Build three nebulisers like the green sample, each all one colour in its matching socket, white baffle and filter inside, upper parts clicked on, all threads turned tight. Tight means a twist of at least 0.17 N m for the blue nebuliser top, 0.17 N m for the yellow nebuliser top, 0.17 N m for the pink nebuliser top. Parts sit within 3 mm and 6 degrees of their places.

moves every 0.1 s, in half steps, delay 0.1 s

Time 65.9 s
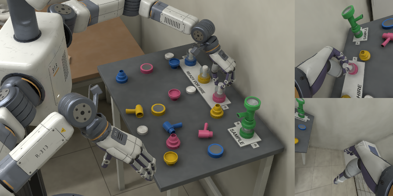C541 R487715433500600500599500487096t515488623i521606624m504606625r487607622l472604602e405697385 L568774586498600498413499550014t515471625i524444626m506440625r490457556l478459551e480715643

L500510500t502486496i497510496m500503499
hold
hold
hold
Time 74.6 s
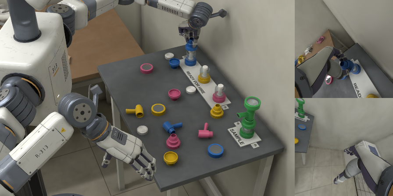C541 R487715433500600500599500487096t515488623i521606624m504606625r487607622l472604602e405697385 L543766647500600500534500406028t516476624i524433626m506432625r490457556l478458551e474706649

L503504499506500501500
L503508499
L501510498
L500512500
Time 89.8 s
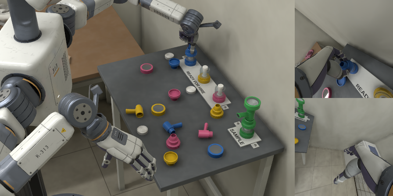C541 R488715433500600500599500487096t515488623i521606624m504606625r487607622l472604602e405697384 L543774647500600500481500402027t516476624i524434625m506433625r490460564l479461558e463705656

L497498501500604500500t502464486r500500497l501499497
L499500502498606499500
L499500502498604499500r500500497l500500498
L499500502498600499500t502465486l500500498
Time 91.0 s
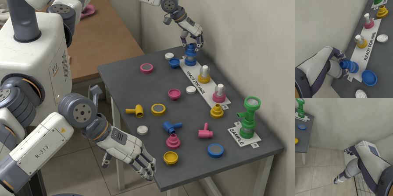C541 R487715433500600500599500487096t515488623i521606624m504606625r487607622l472604602e405697384 L543774647500600501408500540026t516475624i524434625m505433625r490458556l479459551e444703664

L499498502499536502500
L499498502499534502500
L502500501500534500500e526498494
L500500500500534500500
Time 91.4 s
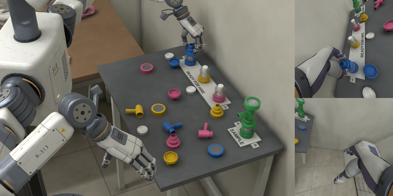C541 R487715433500600500599500487096t515488623i521606624m504606625r487607622l472604602e405697384 L543774647500600500421500562026t517475624i524434625m505433625r490458556l478458551e448704662

L499498502500532500500
L499500502500534500500
L501500503502534501500t497466486i498520493r500499500
L500500500502534501500
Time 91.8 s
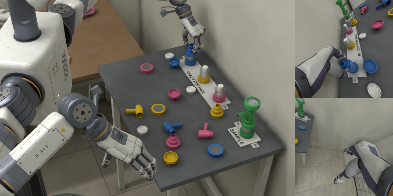C541 R488715433500600500599500487096t515488623i521606624m504606625r487607622l472604602e405697384 L543774647501600500437501577026t519475624i523433626m505434624r490457556l478458551e453705661

L500500500500526500500
L501498503500518500500
L502498501500512500500t494467486
L502498501502512501500
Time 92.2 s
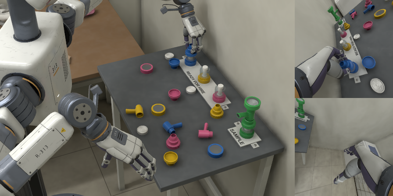C541 R487715433500600500599500487096t515488623i521606624m504606625r487607622l472604602e405697384 L543774647500600500449501586025t520474624i525434625m504433624r490457556l478458551e456706659

L500498500502512501500
L502498501500512500500
L502498501500512500500t492467486m502515493
L502498501500514500500
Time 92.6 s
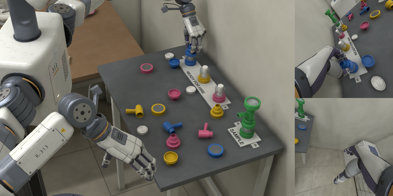C541 R487715433500600500599500487096t515488623i521606624m504606625r487607622l472604602e405697384 L543774647500600500456501590025t520474624i525434625m504433624r490457556l478458551e458706658

L500498500502514501500
L500500500502512501500
L500498500500512500500t491467486
L500500500500498500500
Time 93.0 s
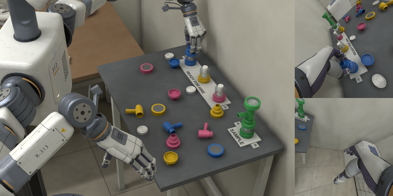C541 R487715433500600500599500487096t515488623i521606624m504606625r487607622l472604602e405697384 L543774647500600500462500593026t520474624i525434625m506433625r490457556l478458551e460707657

hold
hold
Lt490467486
hold
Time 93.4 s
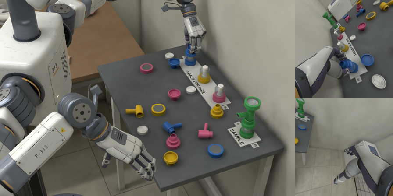C541 R487715433500600500599500487096t515488623i521606624m504606625r487607622l472604602e405697384 L543774647500600500460500592026t519474624i525434625m506432625r490457556l478458551e459706658

L502500501500494500500t494478493i497513496m500511496
L502502501500468500500t498495499i499503499m500503499
L502502501500452500500t500501500i500498500m500499500
L499502502500462500500t501503500i500496500m500497500
L498498499t501506500i500492500m500494500r500501501l500500501
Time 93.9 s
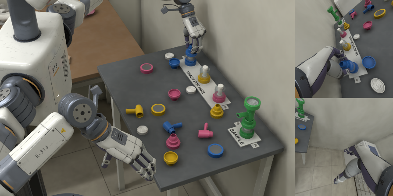C541 R487715433500600500599500487096t515488623i521606624m504606625r487607622l472604602e405697384 L543774647500600500441500581030t518476624i525432625m506431625r490457556l478458551e453705660

L500486500t499515500i500483500m500483500r500502503l500501503
L501470498t497512500i499487500m500487500r500503505l501503504
L502448497t497507500i499493500m500494500r500502506l500501504
L502438485i499500500r500500504l500501502
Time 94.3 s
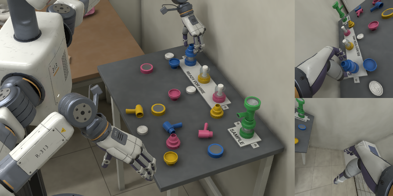C541 R488715433500600500599500487096t515488623i521606624m504606625r487607622l472604602e405697385 L543771647500600500439500579055t517488624i525418626m506417625r490459559l478460553e452705661

L511446456500498500500i499501500r500500502l500500502
L518468425500494500500r500500502
L526490402500492500500r500500502l501500502
L527504396500490500500r500500502
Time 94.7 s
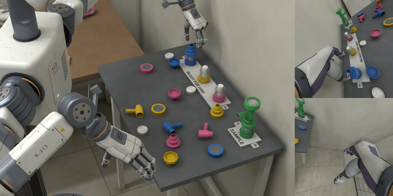C541 R487715433500600500599500487096t515488623i521606624m504606625r487607622l472604602e405697384 L546761637500600500437500577056t515489624i524418626m506418625r490460564l478461556e453703661

L528512391500488500500r500500502l501500502e535498488
L528514391500488500500e539496483
L528514391500488500500l500500502e544498479
L528516391500488500500e552502474
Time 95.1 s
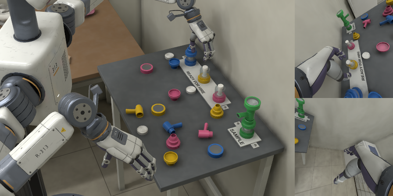C541 R487715433500600500599500487096t515488623i521606624m504606625r487607622l472604602e405697384 L550763618500600500432500573056t515489624i524418626m506418625r490460566l479461558e458703659

L528516391500488500500e554502471
L528516391498488499500e559502465
L528514391498488499500
L525514392500486500500
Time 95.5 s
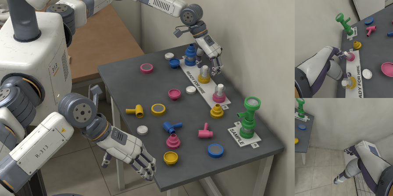C541 R487715433500600500599500487096t515488623i521606624m504606625r487607622l472604602e405697384 L556766597500600500426500567056t515489624i524418626m506418625r490460566l478461560e469703653

L525518392500486500500
L526524398500488500500
L524538410500492500500
L517544429500494500500e547514451
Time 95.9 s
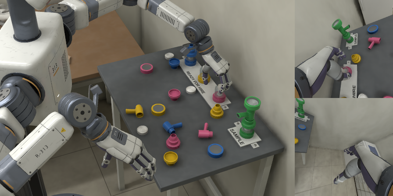C541 R487715433500600500599500487096t515488623i521606624m504606625r487607622l472604602e405697384 L561770576500600500420500561056t515489624i524418626m506418625r490460566l478461560e481704643

L508542461e526508471
L503532486e510510487
L501518498e502508497
L500506500
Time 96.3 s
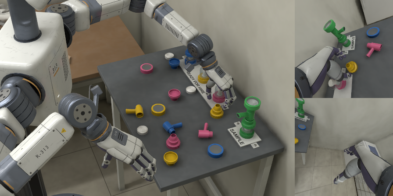C541 R488715433500600500599500487096t515488623i521606624m504606625r487607622l472604602e405697384 L564778566499600500419499558056t515489624i524418626m506418625r490460566l478461560e488707636

hold
hold
hold
hold
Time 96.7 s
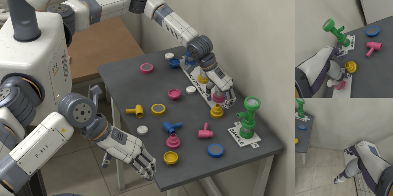C541 R487715433500600500599500487096t515488623i521606624m504606625r487607622l472604602e405697384 L564778566500600500419500558056t515489624i524418626m506418625r490460566l478461560e488707636

L500516500t500497500i500502500m500502500
L501532498t500495500i500505500m500505500
L499544497t500495500
L500542500t500495500i500505500m500505500
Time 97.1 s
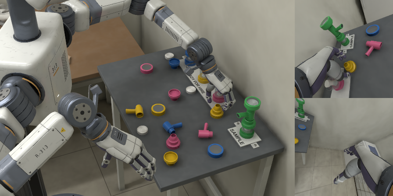C541 R487715433500600500599500487096t515488623i521606624m504606625r487607622l472604602e405697384 L564782566500600500419500558050t515486624i524421626m506421625r490460566l478461560e488709635

L499528502t500496500i500506500m500505500
L499512502498500499500t500496500
Lt500496500i500506500m500504500
Lt500496500i500506500m500505500
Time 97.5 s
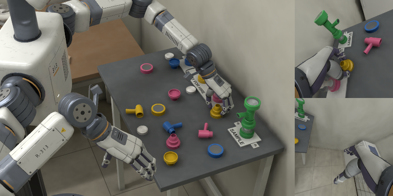C541 R487715433500600500599500487096t515488623i521606624m504606625r487607622l472604602e405697384 L563787566500600500419500558038t515481624i524428626m506427625r490460566l478461560e488711635

Lt500496500i500506500
L501498498t499496500i500506500m500504500
L500486500500498500500t499500500i500501500m500504500
L500470500500494500500t500501500m500505500
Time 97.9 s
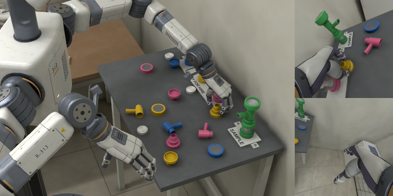C541 R487715433500600500599500487096t515488623i521606624m504606625r487607622l472604602e405697384 L564787566500600500419500558031t515478625i524433626m506431625r490460566l478461560e488711635

L499448506500478500500t500498500i500503499m501500500
L498430512502456501500t501490498i499506498m500501499r500500499l501500499e492466514
L497426521502434501500t501484497i499508498m500503498r500500497l501500497e493466512
L497432530500420500500t502482496i499509498m499507498e496474507
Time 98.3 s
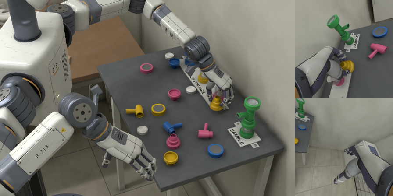C541 R487715433500600500599500487096t515488623i521606624m504606625r487607622l472604602e405697384 L563776567500600500409500541030t515478624i524434625m506432625r490460565l479461559e487708637

L493446540500414500500r500500497l501500497e498484503
L493452549500412500500i499510498m500507498r500500497l501500498e505482496
L492462555500412500500l500500498
L491468560500412500500r500500497l500500498
